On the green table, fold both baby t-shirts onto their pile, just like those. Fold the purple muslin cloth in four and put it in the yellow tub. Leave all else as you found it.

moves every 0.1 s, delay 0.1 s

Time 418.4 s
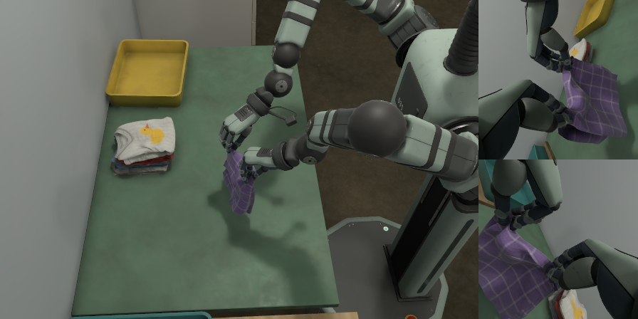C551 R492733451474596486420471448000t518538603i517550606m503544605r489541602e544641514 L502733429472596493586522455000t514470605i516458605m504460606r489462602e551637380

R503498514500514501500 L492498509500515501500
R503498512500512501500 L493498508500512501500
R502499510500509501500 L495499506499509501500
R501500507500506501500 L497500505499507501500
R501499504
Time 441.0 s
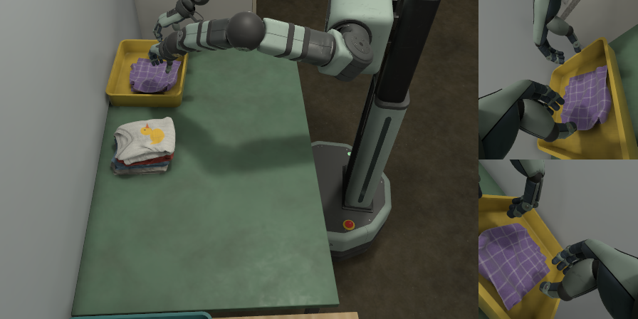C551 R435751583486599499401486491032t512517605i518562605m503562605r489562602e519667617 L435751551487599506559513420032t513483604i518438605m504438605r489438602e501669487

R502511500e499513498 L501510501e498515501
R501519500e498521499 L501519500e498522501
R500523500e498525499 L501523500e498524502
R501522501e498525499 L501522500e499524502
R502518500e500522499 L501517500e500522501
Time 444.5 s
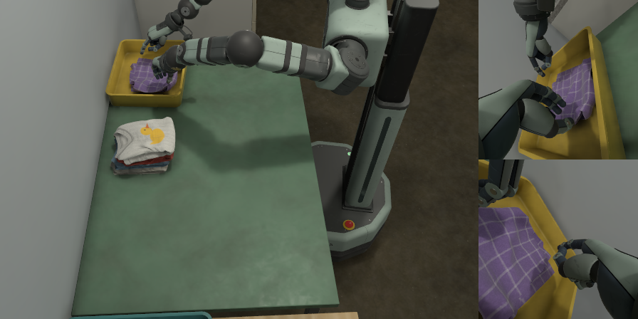C551 R422766587484598506402484485000t528566579i524593602m505534554r492532549e514689611 L435764551490599506554510416016t513475604i518445605m504448605r489449602e500683488

R482506505 L502501502499507498500t500496500i500503500m500505500r500506500
R485507505502499501500 L502502502499508498500t500496500i500504500m500505500r500506500
R489508504502499501500 L502502503499508498500t500496500i500504500m500505500r500505500
R492509503 L501502503499508498500t500496500i500504500m500505500
R496509502501500501500 L501503503498509498500t499496500i500504500m500505500
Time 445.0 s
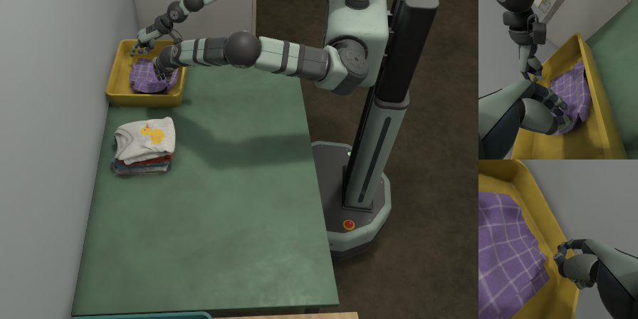C551 R413771589482598509403484483000t528566579i524593602m505534554r492532549e511700605 L435765553495600505542507409004t513470604i518450605m504455605r489457603e499686490

R500510502 L502505504498510498500t499496500i500504500m500503500
R501510501 L502506505498511499500t500495500i500504500
R501510500 L503508505498511499500t500495500i500504500
R502509500 L502507504498509499500i500504500
R502506500 L502505504499507499500t500497499i500501500m500501500
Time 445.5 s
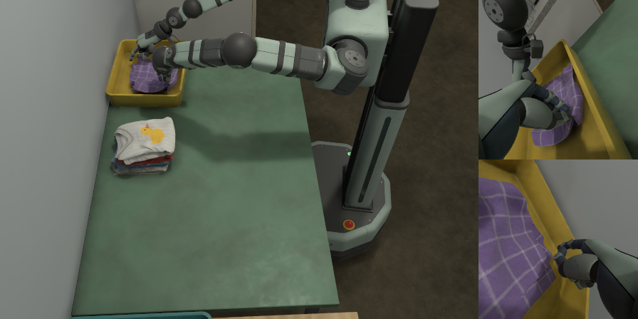C551 R413776589482598510403483483000t528566579i524593602m505534554r492532549e511705604 L436769555499600502524502403000t513465605i518455605m504458606r489458603e497691496

R502503501 L502502503t501491496i499505498m500503498
L502501501500501500500t500495498i499502499m500502499
hold
hold
Li500503499m500503499r500504500
Lt501489496i500506497m500505498
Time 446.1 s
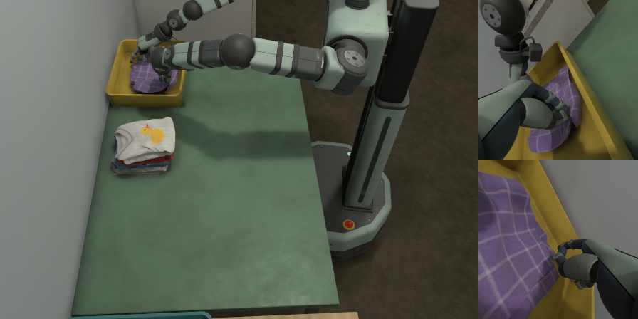C551 R413778589481598510403483483000t528566579i524593602m505534554r492532549e510706604 L436770555499600502521502402000t512464604i517455605m503458605r489458603e496692497

Lt502483493i500510496m500507497
L501500500m501506497
hold
hold
hold
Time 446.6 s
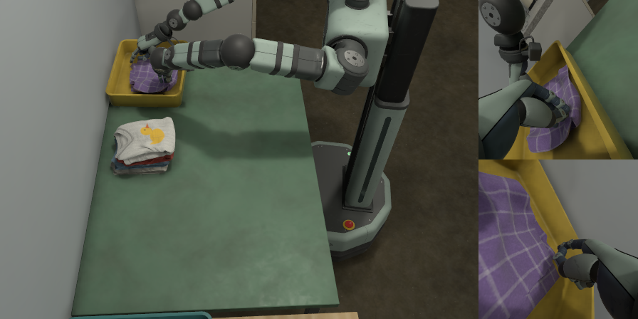C551 R413777589481598510403483483000t528566579i524593602m505534554r492532549e510706604 L436770555499600502521502402000t513460603i519456605m504461605r489462603e496692497

hold
R503500500 L501501500
R503502500 L501503500
R503504500 L502507500
R504505500 L502509500
R504505501 L501509500
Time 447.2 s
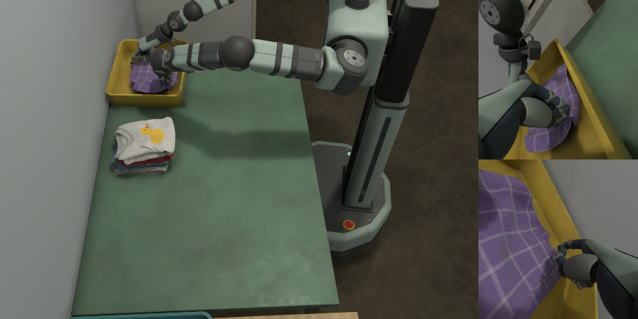C551 R413779589481598510403483483000t528566579i524593602m505534554r492532549e510707604 L436773555499600502521502402000t513460603i519456605m504461605r489462603e496693497

R504505501 L501508500
R503505501 L501508500
R502503500 L501506500
R502502500 L502505500
R502502500 L502503500
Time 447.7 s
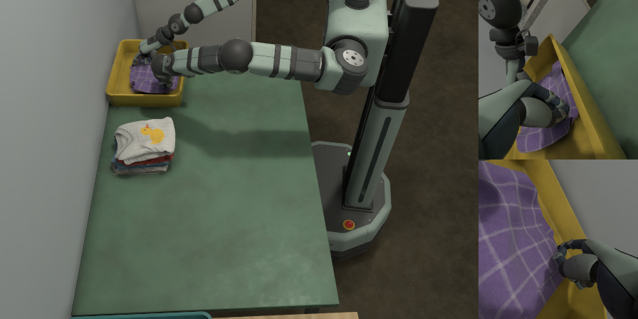C551 R414782589481598509403483483000t528566579i524593602m505534554r492532549e510708604 L436777555499600502521502402000t513460603i519456605m504461605r489462603e495697498

hold
L501500500
hold
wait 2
R502500501 L501500500
L501501500
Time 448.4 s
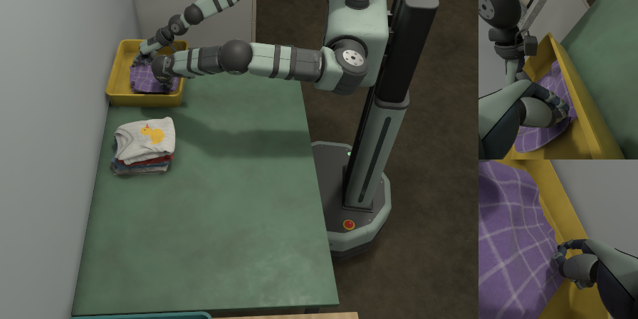C551 R414782589481598509403483483000t528566579i524593602m505534554r492532549e510709604 L436778555499600502521502402000t513460603i519456605m504461604r489462603e495697498

R502501500
L502501500
R503500501500501500500
R503500503
R503500504501502500500i500499500
